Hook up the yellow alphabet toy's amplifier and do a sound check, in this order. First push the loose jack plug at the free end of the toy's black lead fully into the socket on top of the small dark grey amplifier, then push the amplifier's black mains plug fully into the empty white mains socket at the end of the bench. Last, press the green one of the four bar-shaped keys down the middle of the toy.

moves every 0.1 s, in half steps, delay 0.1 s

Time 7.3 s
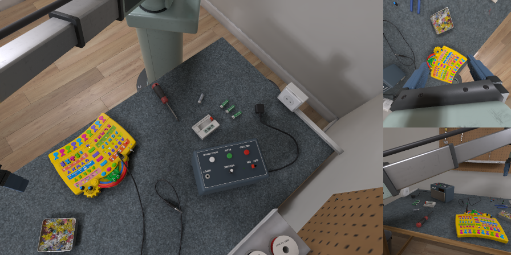C569 R396646265503599490401504516094e402598293

hold
R512506499500496500500
R528516498500490500500
R550528496497484499500
R568534494495480496500
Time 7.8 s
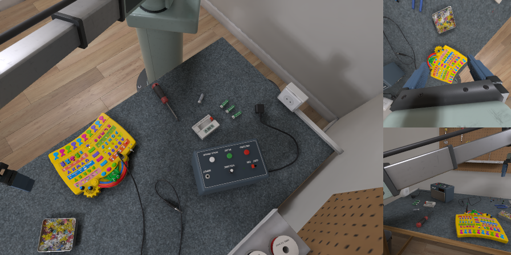C569 R400648265503599490401504512094e404599293

R588538492490472492500
R599536490486468490460
R608536489482464488460
R606536490481464486460
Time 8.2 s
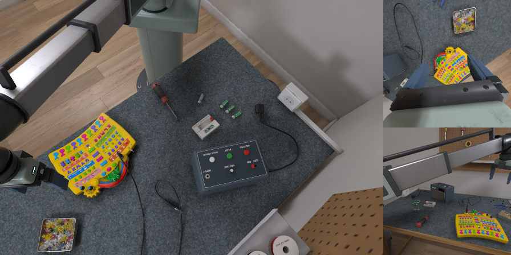C569 R419656263511598484401510491094e416606295

R604536491480466484500
R608538493478466486500
R605540495477466487460
R600544499476468489460
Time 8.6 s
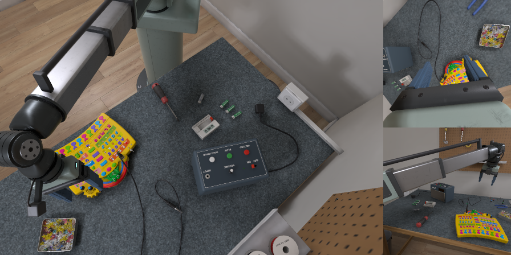C569 R441664261526593474408516464072e429616299

R598550502475468491460
R594554507472468490466
R588562509472470490500
R582568511470470491500
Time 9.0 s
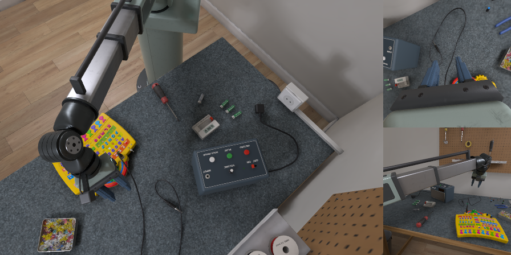C569 R459673262538586466419514444041e440629305

R574576511472472494500
R564584510473474496500
R552582506479480497500
R539574501486488497500
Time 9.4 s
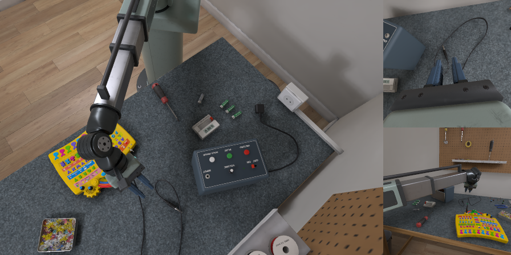C569 R476691264551576458434503425025e449648312

R528560496
R517546493
R511530495500500500500
R507520496
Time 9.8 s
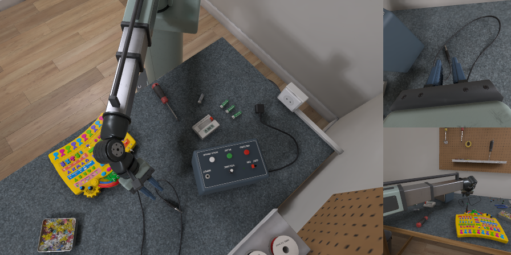C569 R481703263553573457437500423025e453662313

R503512498
R502506499
hold
hold
hold
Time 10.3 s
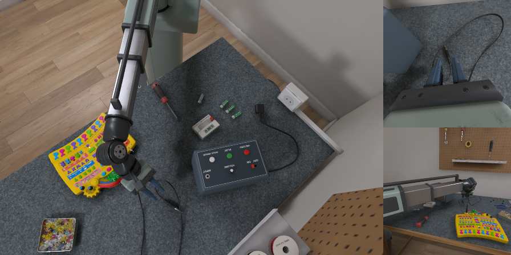C569 R482705263553573457437500423025e454664313

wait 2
R511514491500496500500
R524530482500492500500
R533544473500490500500
R536550474498488501500
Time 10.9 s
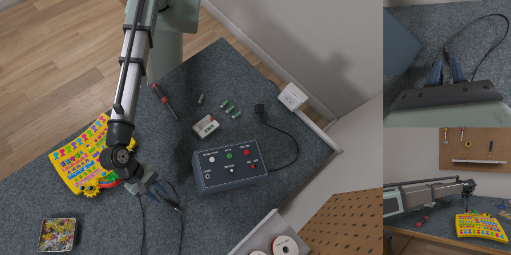C569 R485709261554573459440500420025e455667310

R536552471500488500500
R532548476500492500500
R524544482500496500500
R518536488
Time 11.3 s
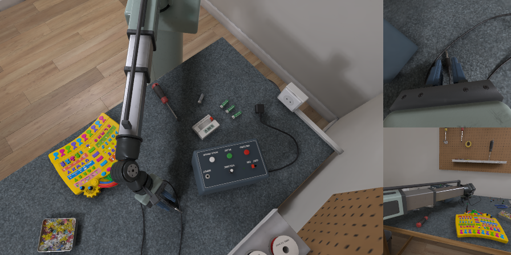C569 R493720255557573463445500416025e460676302

R510524493
R505514497
R502506499
hold
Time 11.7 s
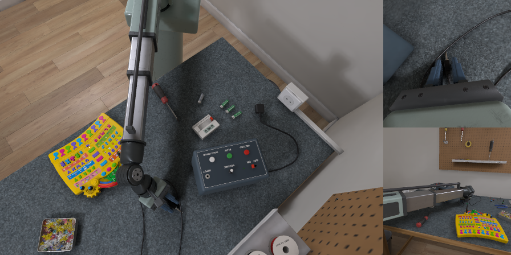C569 R495724254557573463446500416025e462681300

R500500500500500500475
hold
hold
hold
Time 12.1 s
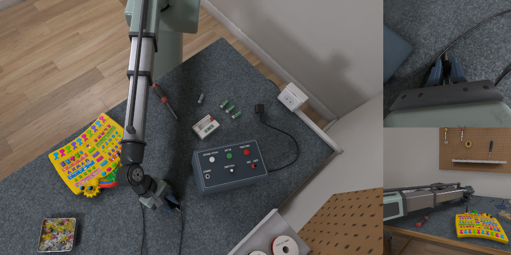C569 R495724254557573463446500416019e462681300

hold
hold
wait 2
R490482507
R481462515498498501500
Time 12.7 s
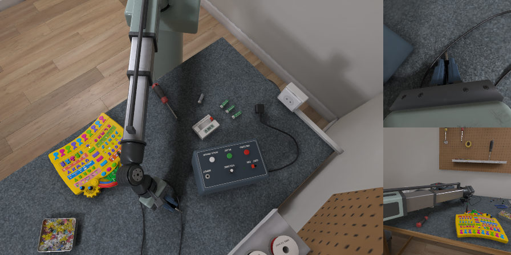C569 R495724254557573463446500416012e462681300

R478436524492494506500
R484422530482488512500
R493414529467478522500
R503420522454468533500
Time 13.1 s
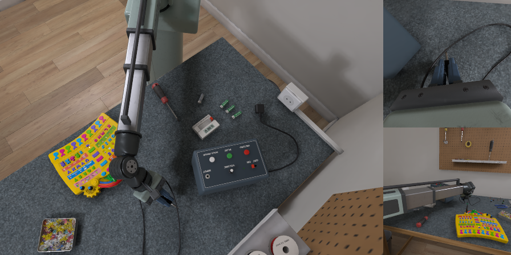C569 R491713258556573461449492414012e460671306

R509426518450464540500
R513430516449464546500
R517436515453466548500
R523434516455464551500
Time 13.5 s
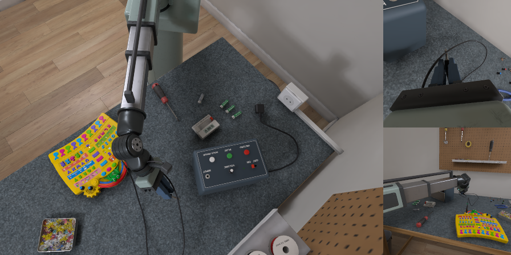C569 R492697262547572448478453415012e465658317

R524438515460464555500
R526440514464464558500
R529444514468466560500
R533442517470466563500
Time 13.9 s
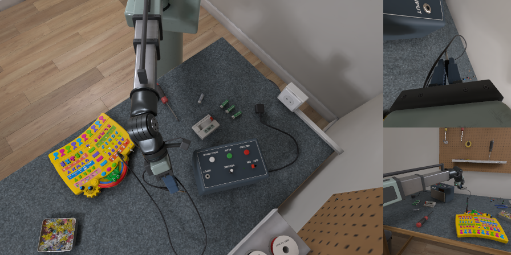C569 R497684266534570438523430433012e476647326

R534444516474466563500
R537448516478466565500
R540450517482466567500
R544456519488468568500
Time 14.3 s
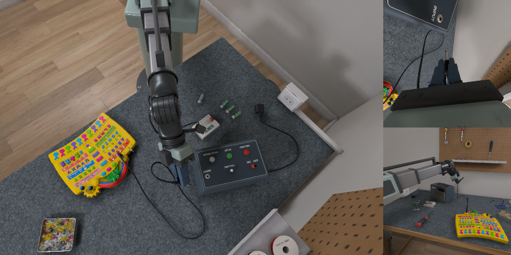C569 R504672269518569430568440458012e490638333

R548460521492468568500
R553468522495468565500
R555496521500474555500
R557520520501480545500
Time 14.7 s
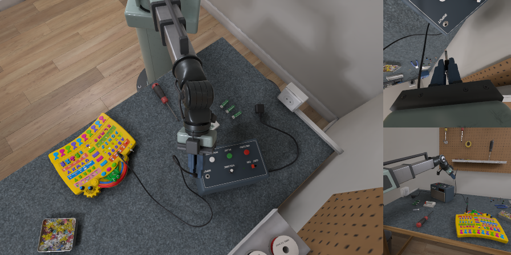C569 R513664273501569428596478481012e507631338

R540536514500488526500
R520540508501494512500
R507534503
R503522501
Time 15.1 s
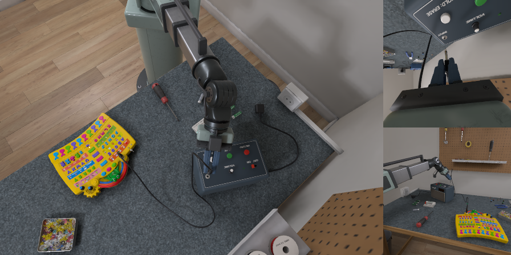C569 R522670276493569428600500490012e518636341

R501512502
R500506500
R500502500
hold
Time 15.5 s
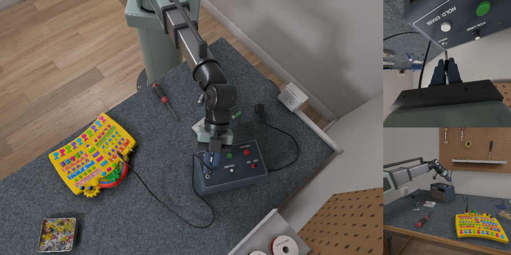C569 R522673277493569428600500491012e518639341

hold
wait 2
R500504500498500501500
R500508500495500503500
R500510500493500504500
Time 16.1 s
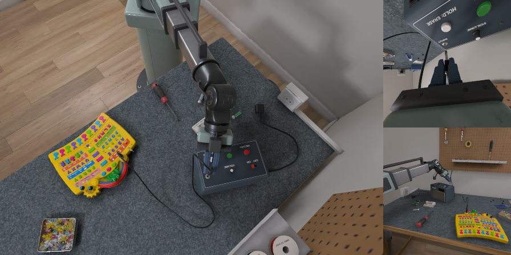C569 R522674277493568427600500491012e518639341

R502510499495500503500
R499510498497500502500
R499510498496500501500
R500510500
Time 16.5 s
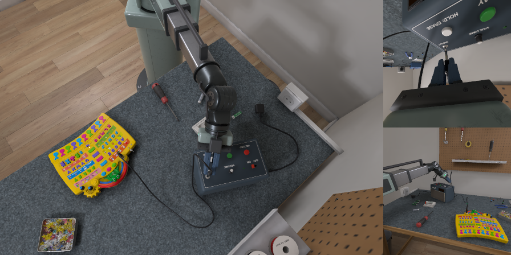C569 R522676276491565425600502490012e519643343

R500512500
R500514500
R500518500
R500520500
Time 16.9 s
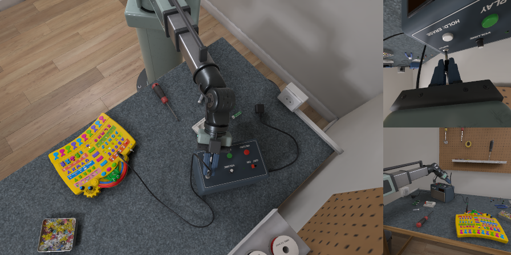C569 R522679276491564424600502490012e519645343

R500522500
R500526500
R500526500
R500530500
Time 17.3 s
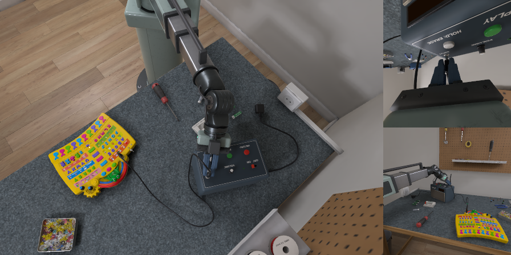C569 R522682276491564423600502490012e519649343

R500526500
R500518500
hold
R500510500
R500506500
R500500500
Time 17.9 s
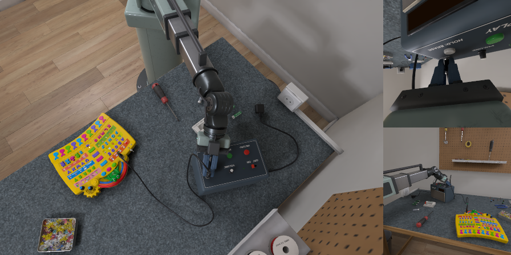C569 R522684276491563423600502490012e519651344

R500496500
R500494500
hold
hold
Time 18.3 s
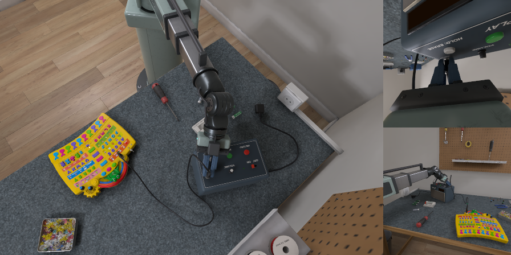C569 R522684276491565424600502490012e519650343

R500498500500498500510
R500500500500498500524
hold
hold
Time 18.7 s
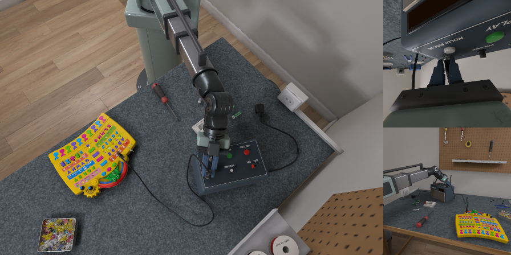C569 R522684276492565424600502491020e518650343

hold
hold
hold
R499500503
R501492512
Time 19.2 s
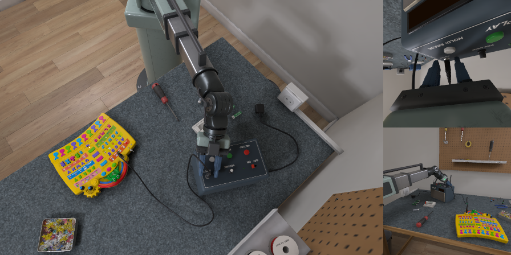C569 R522684276492565424600502491036e518650343

R503482522
R504474531
R503472534
R504472531
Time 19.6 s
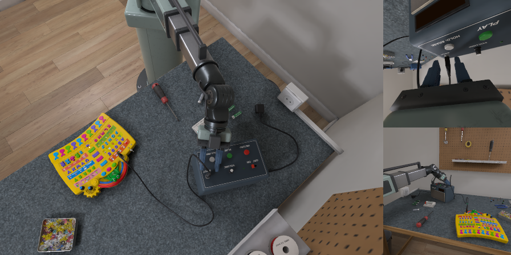C569 R523680281492565424600502491036e519648347

R503476527
R503488515
hold
R500500500
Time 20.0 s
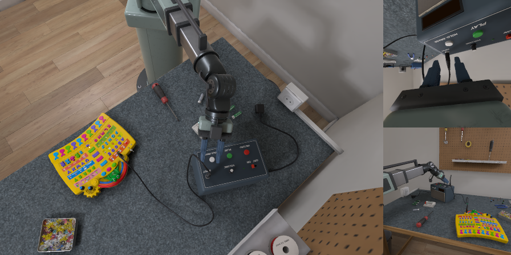C569 R523676286492565424600502491036e519644352

hold
R501498504
R503490515
R508478531
R518470553
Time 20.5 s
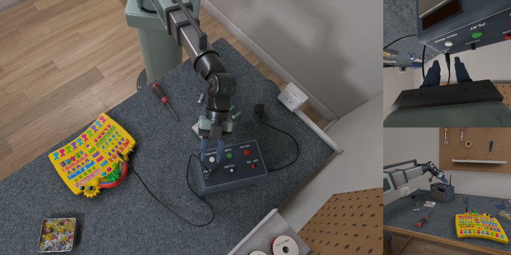C569 R523675287492565424600502491036e519643353

R526470569500500500526
R538478583
R548484591
R556494592500498500500
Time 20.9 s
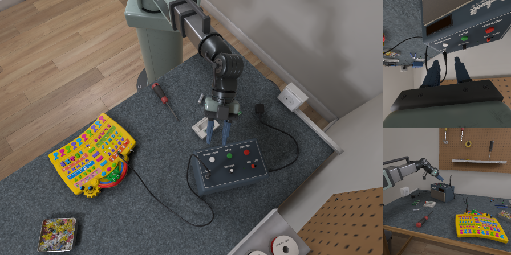C569 R529669301492565424600502491036e523638366

R561502592
R562508586499498498500
R565512587499496498500
R565516587
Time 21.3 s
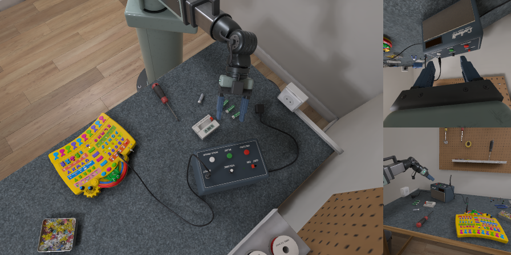C569 R539669317493565424600502492062e532639384

R566518586
R569520582500498500500
R569524582500496500500
R567528580
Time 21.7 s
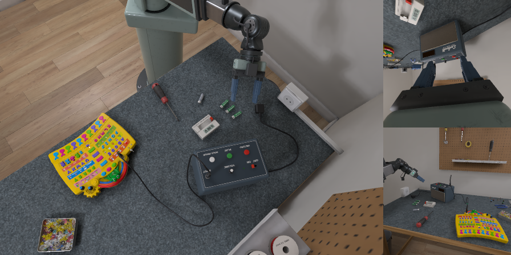C569 R555673338494564423600502494062e542642400

R569532582502498499500
R571534578501498497500
R570540573501496497500
R566550564
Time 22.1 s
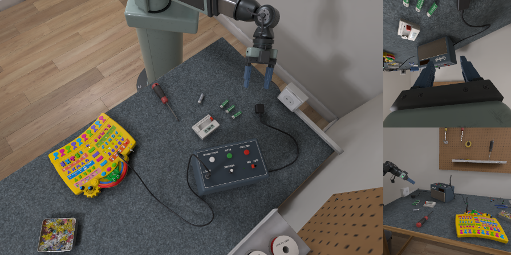C569 R569679355496564423600501496062e552648414

R564560556
R548564533
R535564513
R517550496
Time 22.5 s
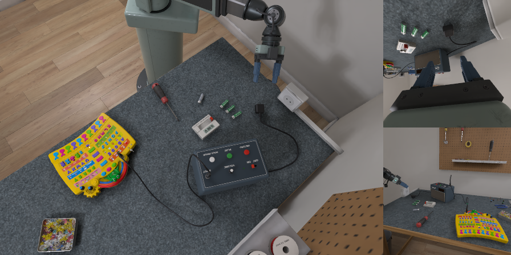C569 R581691366497564423600500497062e562657424

R508536490
R503526491500498500500
R502516492
R499508496
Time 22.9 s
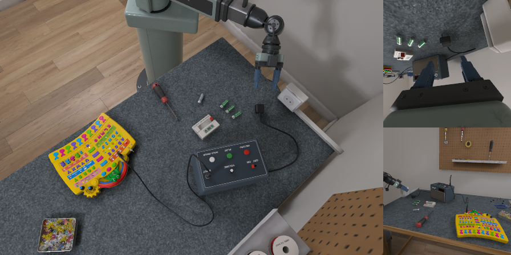C569 R584699365498564423600500497062e564664422

hold
R500502500
hold
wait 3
R499514488502500499500
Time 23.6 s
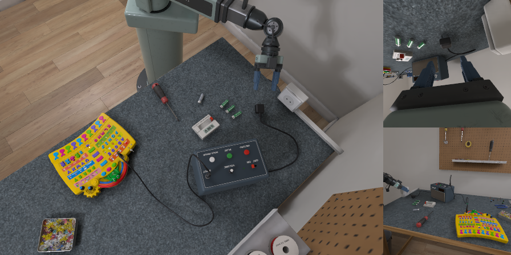C569 R584701364498564423600500498062e564665422

R498528475503498501500
R499542462503498501500
R500544460503498498500
R500548460503498498500
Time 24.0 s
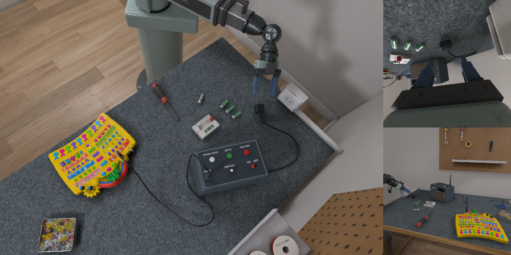C569 R584706359499565424600501499062e564669417

R498544461
R500536471
R499528477
R500518486
